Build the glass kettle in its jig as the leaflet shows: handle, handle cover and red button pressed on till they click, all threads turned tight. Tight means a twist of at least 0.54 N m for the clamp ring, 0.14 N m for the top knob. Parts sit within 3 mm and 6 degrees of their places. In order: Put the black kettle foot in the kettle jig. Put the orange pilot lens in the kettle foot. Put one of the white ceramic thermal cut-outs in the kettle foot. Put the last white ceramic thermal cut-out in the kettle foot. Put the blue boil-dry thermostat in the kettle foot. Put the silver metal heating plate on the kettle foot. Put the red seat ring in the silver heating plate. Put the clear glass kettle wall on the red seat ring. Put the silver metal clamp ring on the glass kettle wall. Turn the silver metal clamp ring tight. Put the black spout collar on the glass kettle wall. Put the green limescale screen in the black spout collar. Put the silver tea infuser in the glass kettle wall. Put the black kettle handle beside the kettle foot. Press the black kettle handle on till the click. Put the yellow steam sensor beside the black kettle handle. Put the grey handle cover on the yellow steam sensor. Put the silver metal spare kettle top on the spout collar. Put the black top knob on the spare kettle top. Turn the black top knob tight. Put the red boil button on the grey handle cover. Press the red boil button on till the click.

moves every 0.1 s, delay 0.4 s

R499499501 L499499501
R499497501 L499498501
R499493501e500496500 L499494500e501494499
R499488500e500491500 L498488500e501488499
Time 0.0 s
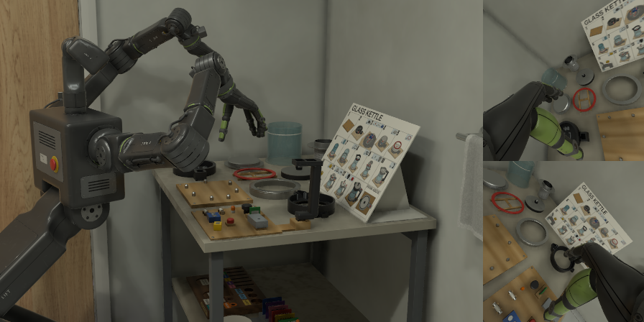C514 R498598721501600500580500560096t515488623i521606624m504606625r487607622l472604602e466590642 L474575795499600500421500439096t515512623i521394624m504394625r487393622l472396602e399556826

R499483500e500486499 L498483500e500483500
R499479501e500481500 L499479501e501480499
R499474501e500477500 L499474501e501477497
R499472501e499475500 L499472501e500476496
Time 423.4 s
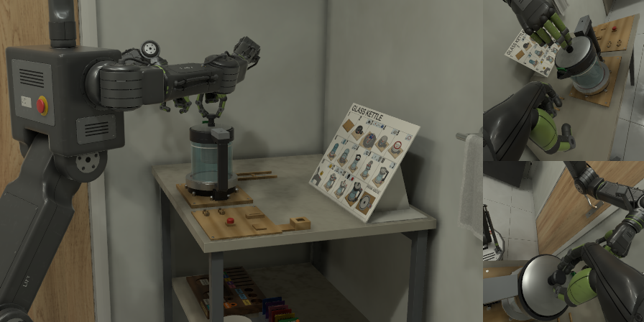C514 R478594777500600500405500533025t515528623i524568625m506567624r490540565l478539559e485555701 L445601815500600500409500540020t517477606i517428607m506456574r490460566l479461560e362579796

R500500498500513500500t502524491r500500497e514501487
R500501497500526500500t502525491i498484495m499487495r500500497l500500498
R500501496500534500500t502522493i498485496m499488496l500500498
R500503497500539500500t504525491i498484496m499487496r500500497l500500498
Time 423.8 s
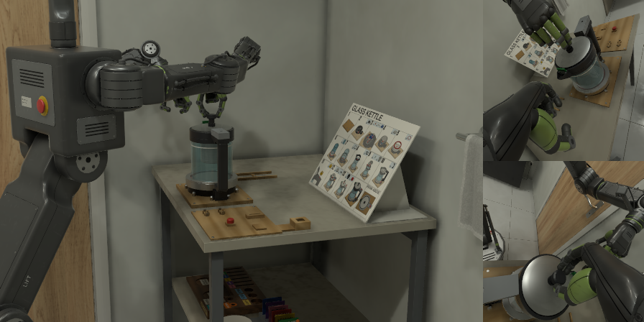C514 R478594777500600500405500533023t515529624i524568625m506566625r490541565l479539558e485555701 L445601815500600500409500541020t517477606i517428607m506456574r490460566l479461560e362579796

R499504498499543500500i498485496r500500497l500501498e521495470
R499504498499544500500l500501498e515487476
R499505498499543500500r500501497l500501498e509481483
R499505498499542500500
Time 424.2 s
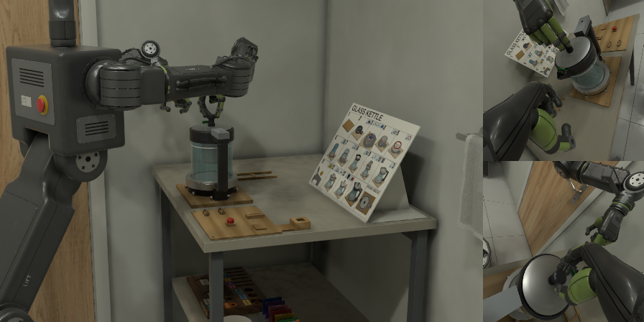C514 R478594777500600500421500561021t514530624i524567625m506566624r490540561l479540555e494556691 L445601815500600500409500540020t517477606i517428607m506456574r490460566l479461560e362579796

R499505497499542500500e500490498
R499505498499542500500m500489495r499501499l500501499e497506506
R499505498499545500500e491506517
R499505498499550500500e485498524
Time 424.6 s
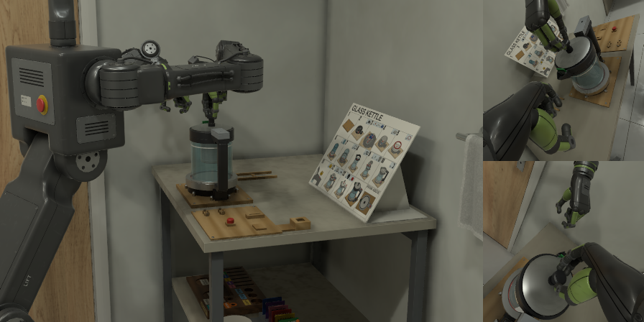C514 R478594777500600500472500596021t514529624i524566625m506565625r491541558l479541553e501550680 L445601815500600500409500540020t517477606i517428607m506456574r490460566l479461560e362579796

R500505499498552500500e478494532
R500505499498553500500e472496537
R500505499498553500500e468499538
R500505499498553499500t506526490m500489496r500501499e464502537
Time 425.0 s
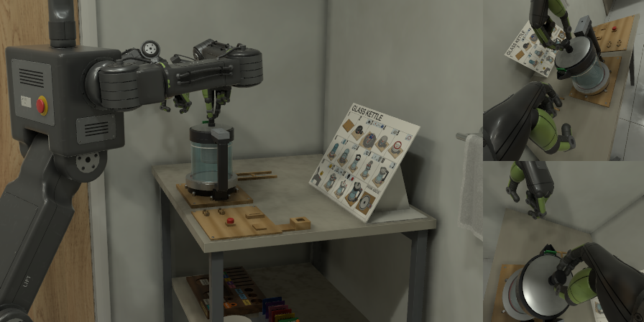C514 R478594776499600501533499594021t514529624i524566625m506565624r490542556l478542552e500548682 L445601815500600500409500541020t517477606i517428607m506456574r490460566l479461560e362579796

R500505499498540499500
R500505499499519500500
R501505498499505500500
hold
